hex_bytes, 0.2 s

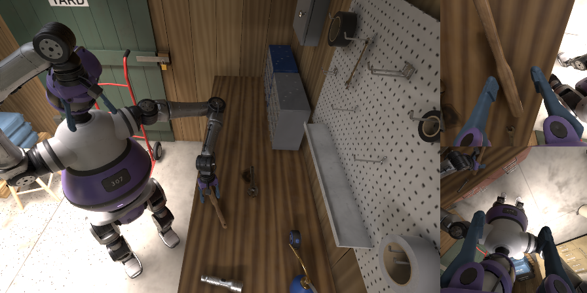R -360 421 531, 0 100 0, -76 1 -66, 100. L -54 996 638, 7 98 -19, -94 0 -34, 63. Camera 1061, 0 71 70, 100 1 0

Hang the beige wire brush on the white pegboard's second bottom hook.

8008018008008008000007D37B77F68058007E35EB
